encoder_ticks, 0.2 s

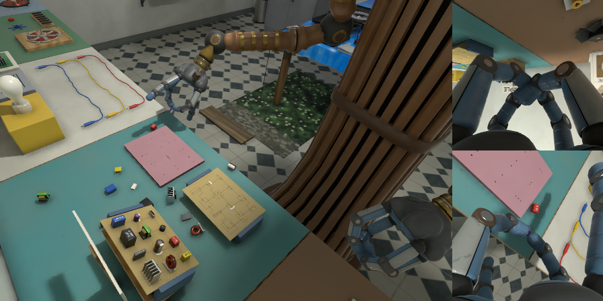R joints 1 -21 31 103 46 -53 32, 474 -445 73, 71 12 -69, 21 -98 4, 5, tips 0 -12 163, 119 0 176, 0 13 163, -116 0 177. L joints -33 -49 23 121 29 -27 -60, 393 274 134, 73 -26 -64, -18 82 -54, 0, tips 0 -3 136, 8 6 153, -2 -5 154, -6 7 153. Torso joints 613. Base. Camera 765 309 652, -42 -57 -70, -84 54 6
2062,1809,2401,3215,2576,1440,2410,5,0,-12,163,119,0,176,0,13,163,-116,0,177,1677,1495,2306,3430,2383,1738,1360,0,0,-3,136,8,6,153,-2,-5,154,-6,7,153,613,0,0,2048

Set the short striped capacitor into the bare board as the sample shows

2036,1847,2381,3260,2398,1314,2523,0,0,-7,160,119,0,176,0,5,157,-116,0,177,1678,1495,2306,3431,2383,1738,1361,0,0,9,162,8,-2,28,1,-10,27,-11,-2,25,613,0,0,2048
